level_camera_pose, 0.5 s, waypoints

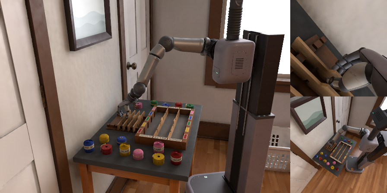R -136 629 1316, 0 100 0, -96 0 28, 14, tips 13 26 105, 17 52 105, 3 52 105, -11 54 103. Base. Camera 679, -1 36 93, 100 2 0
R466657579500600500404500528014t500500500i500500500m500500500r500500500 B500500500

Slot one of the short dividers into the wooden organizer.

R466658579500600500404500528000t501512498i500487495m500493500r500493499
